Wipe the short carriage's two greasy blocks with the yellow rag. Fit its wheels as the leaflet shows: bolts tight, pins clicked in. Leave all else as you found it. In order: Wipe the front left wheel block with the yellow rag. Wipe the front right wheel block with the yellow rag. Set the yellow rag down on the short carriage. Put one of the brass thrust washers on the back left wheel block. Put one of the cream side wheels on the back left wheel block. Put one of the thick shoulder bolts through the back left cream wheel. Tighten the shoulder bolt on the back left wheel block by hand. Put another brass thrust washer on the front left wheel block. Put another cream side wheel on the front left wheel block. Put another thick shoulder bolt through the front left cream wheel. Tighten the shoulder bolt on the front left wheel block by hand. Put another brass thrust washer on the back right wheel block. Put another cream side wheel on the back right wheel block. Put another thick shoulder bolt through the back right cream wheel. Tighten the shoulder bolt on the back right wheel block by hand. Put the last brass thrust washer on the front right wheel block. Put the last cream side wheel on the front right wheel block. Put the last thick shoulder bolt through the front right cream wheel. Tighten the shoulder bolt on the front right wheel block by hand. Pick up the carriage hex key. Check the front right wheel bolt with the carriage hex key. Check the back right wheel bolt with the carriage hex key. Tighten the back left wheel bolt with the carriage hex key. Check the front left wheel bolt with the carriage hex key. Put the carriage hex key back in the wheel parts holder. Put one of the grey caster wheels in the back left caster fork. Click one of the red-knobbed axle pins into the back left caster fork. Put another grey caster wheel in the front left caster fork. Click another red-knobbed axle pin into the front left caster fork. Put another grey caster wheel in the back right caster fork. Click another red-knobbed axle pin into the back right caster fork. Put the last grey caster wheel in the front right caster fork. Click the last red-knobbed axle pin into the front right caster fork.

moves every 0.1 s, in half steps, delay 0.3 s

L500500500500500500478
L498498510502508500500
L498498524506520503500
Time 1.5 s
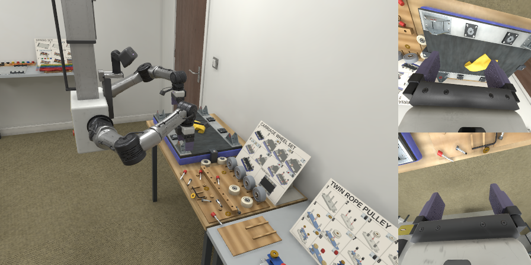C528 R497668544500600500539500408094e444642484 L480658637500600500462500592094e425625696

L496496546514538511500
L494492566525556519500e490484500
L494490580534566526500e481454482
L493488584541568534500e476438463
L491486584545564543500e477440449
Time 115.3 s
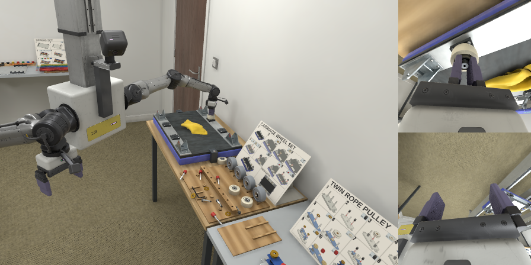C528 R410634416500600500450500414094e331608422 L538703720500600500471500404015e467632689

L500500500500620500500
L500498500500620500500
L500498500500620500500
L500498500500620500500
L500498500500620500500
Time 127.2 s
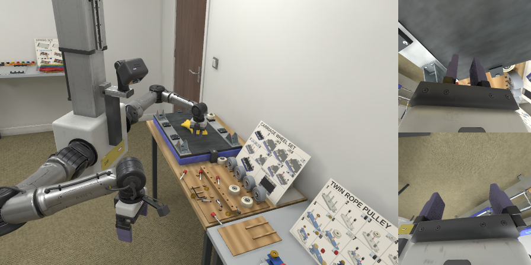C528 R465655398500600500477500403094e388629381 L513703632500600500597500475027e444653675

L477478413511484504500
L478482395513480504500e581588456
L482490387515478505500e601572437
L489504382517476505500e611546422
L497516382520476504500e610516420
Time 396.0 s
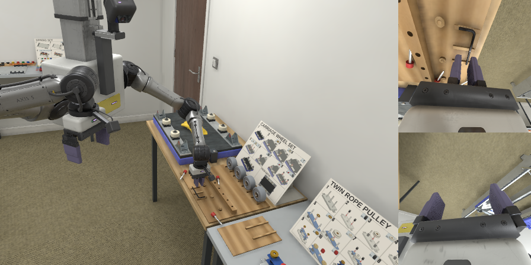C528 R437598407500600500463500407094e358574402 L516717530500600500408500462016e498647606

L494530499500500500500
L498516500
L500508500
hold
hold
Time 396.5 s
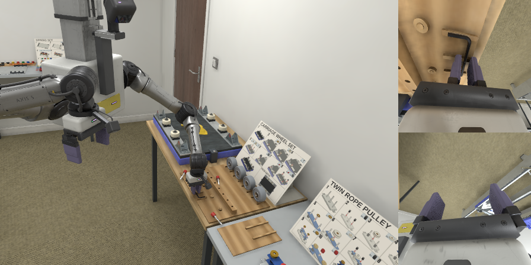C528 R437598407500600500463500407094e358574402 L513728529500600500408500461016e495652603

L500500500500500500484
hold
hold
hold
hold
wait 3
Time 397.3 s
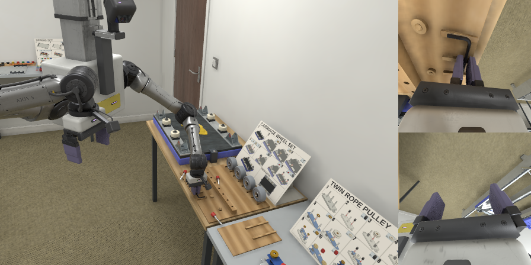C528 R437598407500600500463500407094e358574402 L513729529500600500408500461006e495653603

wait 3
L500498500
L500494502
L499484508498494498500
L493472519495488493500
L484462544488474486500
L474458568480460478500
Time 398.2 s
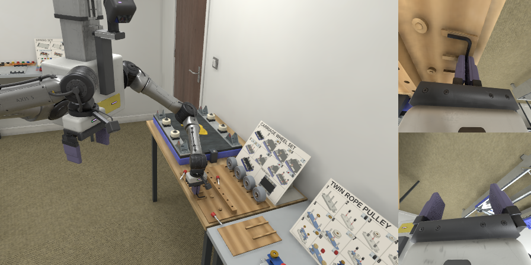C528 R437598407500600500463500407094e358574402 L513728529500600500408500461005e495652603

L465456591470448472500
L461456603465440471500
L459456604458438474500
L459456604454440475500
L459456606449442479500
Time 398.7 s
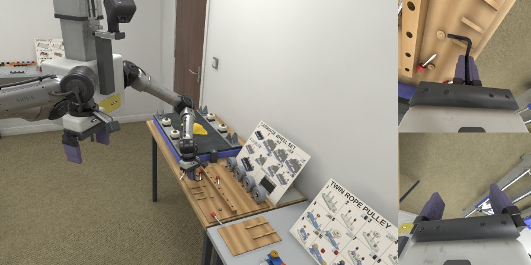C528 R437598407500600500463500407094e358574402 L508718543518598488424506436005e491650626

L460454609447446480500
L461454605444450482500
L462456599444454484500
L463460591443462488500
L466462587445468490500
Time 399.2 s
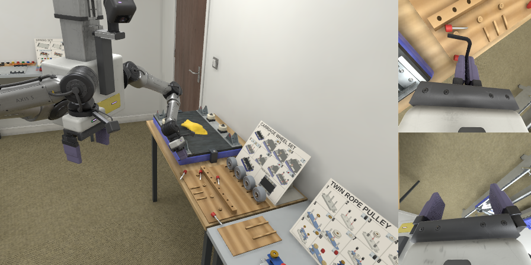C528 R437598407500600500463500407094e358574402 L497705571550580467468482407005e470643664

L466466585446472492500
L467472581446476492500
L467478579445478492500
L467482583442480494500
L463488593436482495500
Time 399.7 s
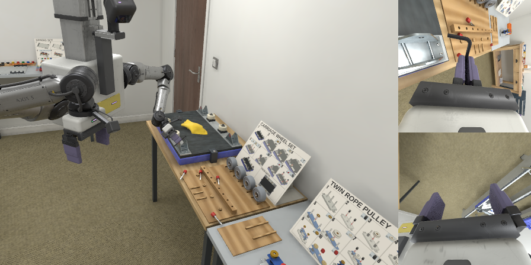C528 R437598407500600500463500407094e358574402 L487694596571553454495438421005e454622683

L460490598430484496500
L458496596432490496500
L462502585440494495500
L473508558458496497500
L486512532476496498500
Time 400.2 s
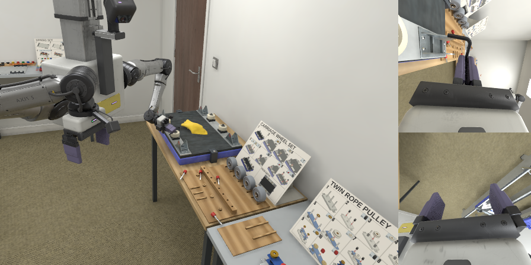C528 R437598407500600500463500407094e358574402 L477689622583516446502404473005e451611686

L496508513
hold
hold
hold
L500506500
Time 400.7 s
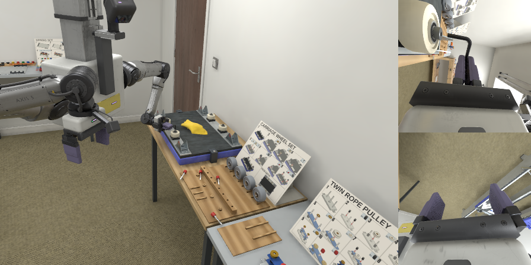C528 R437598407500600500463500407094e358574402 L472690632584500446500400500005e449616686

L498510500502500502500
L498512500
L500514500
L500512500
L500508500500502502500
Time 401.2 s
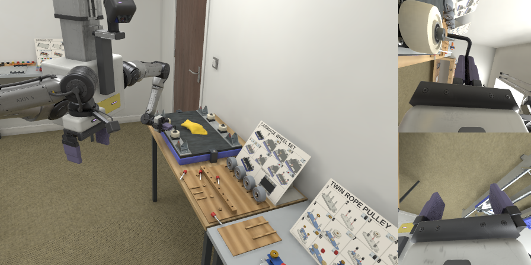C528 R437598407500600500463500407094e358574402 L472692632584501446501400499005e448617686

L500508502
hold
hold
L500508502499492504500
L502508500499486506500
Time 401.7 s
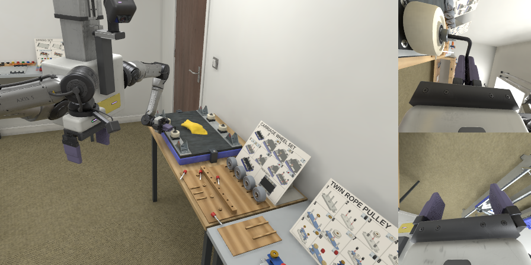C528 R437598407500600500463500407094e358574402 L472693632584500445499400499005e448618686

L502506500499484504500
L504502499500486502500
L504502499500488502500
L502502500500492500500
L500502502500500500500
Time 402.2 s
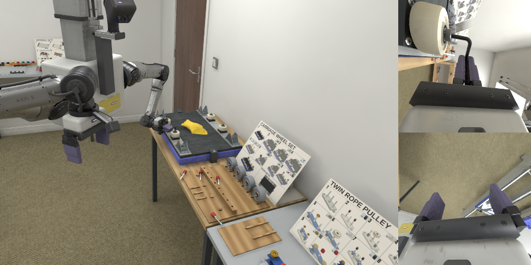C528 R437598407500600500463500407094e358574402 L473694632588501453501400499005e447620686

L495502503500508502500
L495502503500512502500
L493502503500514502500
L493502503500514502500
L495502505500514502500
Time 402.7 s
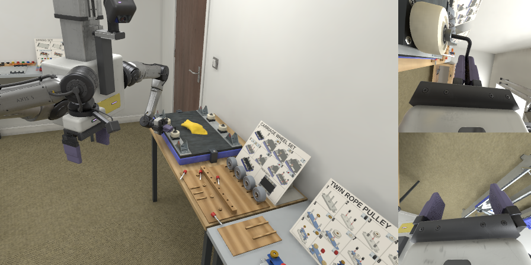C528 R437598407500600500463500407094e358574402 L473694632589501454501400500005e447620686

L495502505500514500500
L495502503500514500500
L495502503502514502500
L495502503502512502500
L500502502500502502500
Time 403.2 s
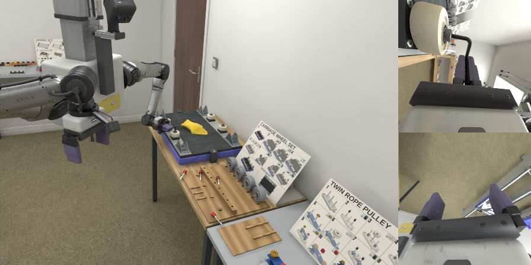C528 R437598407500600500463500407094e358574402 L471694633582501443501400500005e448618686

L502502498500490500500
L505502497500484500500
L505502497500486502500
L504502499500492502500
L502502500500496502500
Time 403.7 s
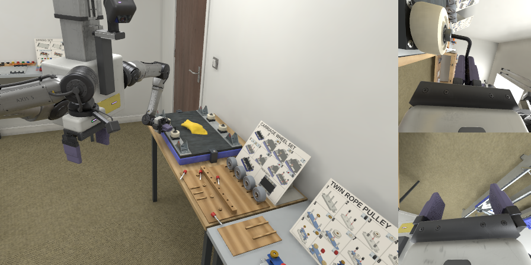C528 R437598407500600500463500407094e358574402 L471694633581501441500400499005e448617686

hold
hold
L500502502500500502522
hold
L500502500
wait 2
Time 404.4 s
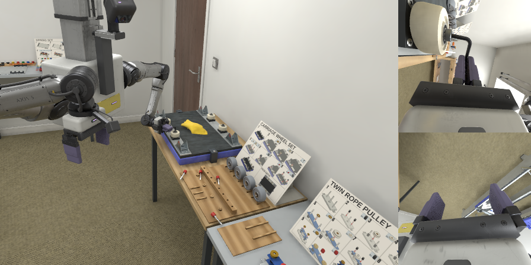C528 R437598407500600500463500407094e358574402 L472694632584501446501400499005e448618686

L500498500
hold
hold
hold
hold
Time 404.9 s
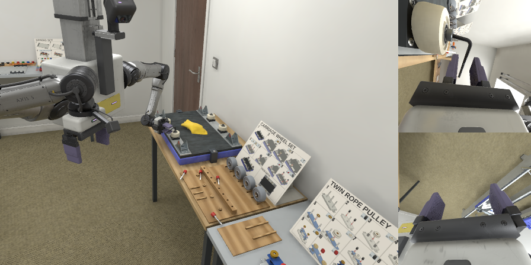C528 R437598407500600500463500407094e358574402 L472694632584502446502400499027e448618686

hold
L498500502
L491498506
L484496511
L479488515
L479474515502500502500
L486466510510500512500
L495468503519498528500
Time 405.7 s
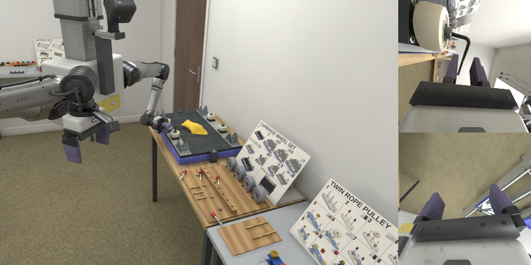C528 R437598407500600500463500407094e358574402 L470694634584502446502400499027e448618686

L502480498531498544500
L506496499540498558500
L506508499547496565500
L504510501549496568500e527396472
L500506500545496565500e528408466
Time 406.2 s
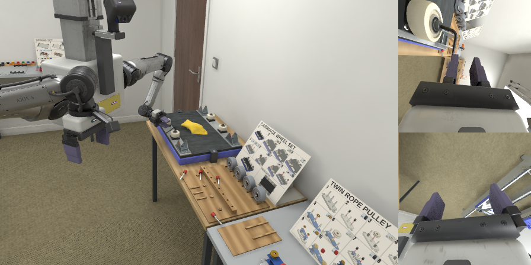C528 R437598407500600500463500407094e358574402 L467687635582526449521403486027e453602686

L500502500540498560500
L500500500537498555500e552438448
L504498499536496551500
L509494496534496549500e600450398
L514492492532496546500
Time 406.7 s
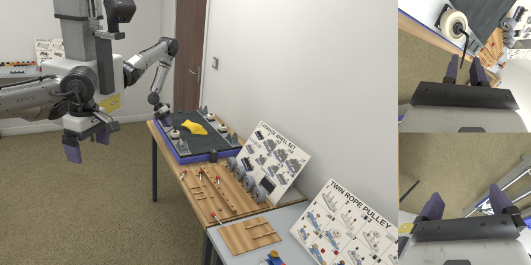C528 R437598407500600500463500407094e358574402 L468688636549583475569445454027e462576678

L516492491526498537500
L514492490518498524500e560476403
L507494495508498512500
hold
hold
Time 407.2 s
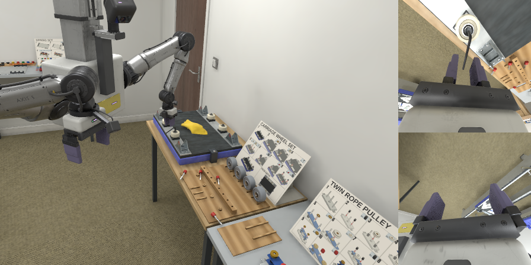C528 R437598407500600500463500407094e358574402 L471687634510599503584493446027e486564650

hold
L497514495500500500491e502518513
L496528491e504538525
L494540489500498500500
L494542489
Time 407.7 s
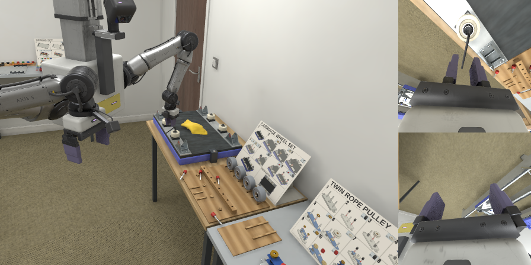C528 R437598407500600500463500407094e358574402 L471686633505600507585500447027e490562644

L495534493
L498520498
hold
hold
hold
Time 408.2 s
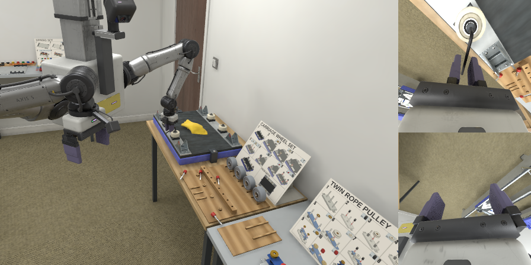C528 R437598407500600500463500407094e358574402 L470695631504600507585500447018e492574649

L500500500500500502482
hold
hold
hold
hold
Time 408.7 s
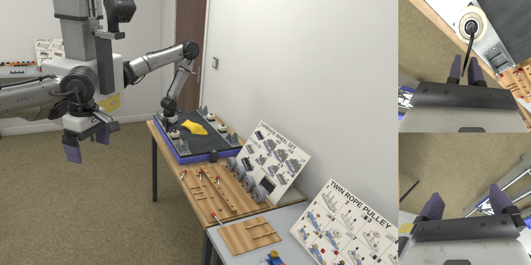C528 R437598407500600500463500407094e358573402 L470696631504600507585500447018e492575649

hold
hold
hold
hold
hold
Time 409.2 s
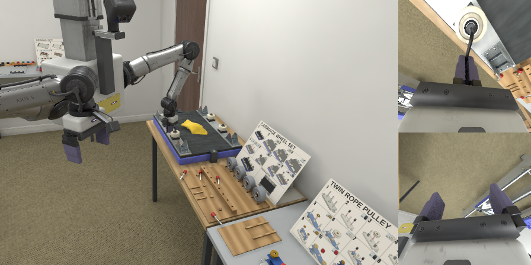C528 R437598407500600500463500407094e358573402 L470696631504600507585500447004e492575649

hold
hold
L500498502496500501500
L500494502493500503500
L502494502491500504500
L502494502493500505500
L502496502495500503500
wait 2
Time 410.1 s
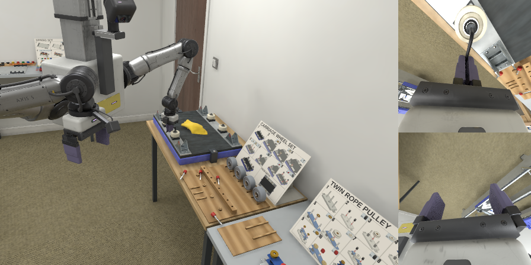C528 R437598407500600500463500407094e358574402 L470695631501600501585500447004e490573651

L497500504500508500500
L493502505500518500500
L491502506500524500500
L490502508502526500500
L490500510500528500500
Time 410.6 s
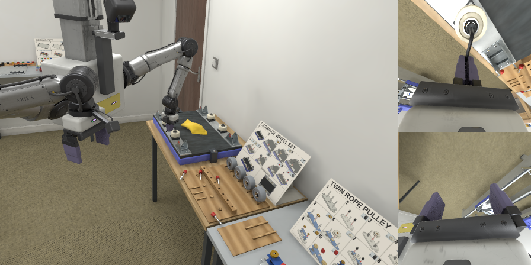C528 R437598407500600500463500407094e358574402 L470695631500600499583500444004e489572651

L490500510500528500500
L490500512502528500500
L490500512502530500500
L490500512502528500500
L492500511502524500500
